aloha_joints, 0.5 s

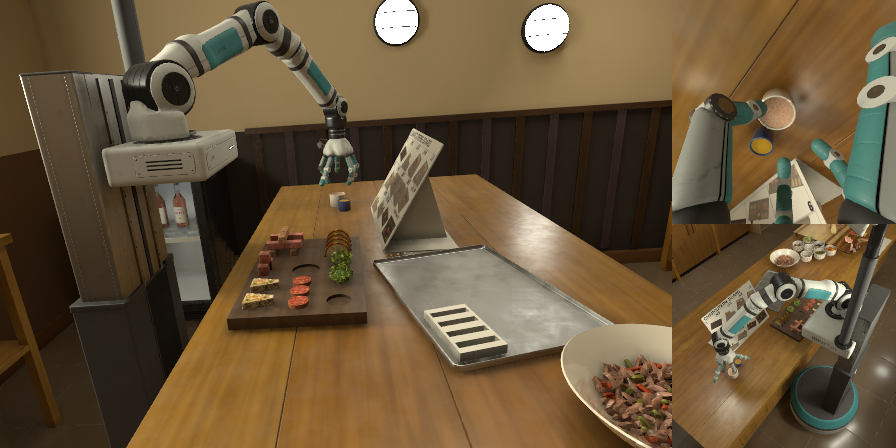R joints -54 58 73 0 49 69, 445 532 93, 0 0 -100, 97 -25 0, 71, tips 0 -44 147, 113 -37 129, 26 35 147, -25 35 147, -111 -36 131. Torso joints 878. Base. Camera 425 -957 402, 0 95 -30, 100 -2 -7
[-0.944, 1.010, 1.270, -0.003, 0.855, 1.197, 0.45, 0.000, -0.044, 0.147, 0.113, -0.037, 0.129, 0.026, 0.035, 0.147, -0.025, 0.035, 0.147, -0.111, -0.036, 0.131, 0.878, 0.000, 0.000, 0.000]

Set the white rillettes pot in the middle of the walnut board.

[-0.958, 1.085, 1.272, -0.001, 0.781, 1.029, 0.45, 0.000, -0.043, 0.147, 0.113, -0.036, 0.129, 0.026, 0.036, 0.147, -0.025, 0.035, 0.147, -0.112, -0.037, 0.129, 0.878, 0.000, 0.000, -0.001]
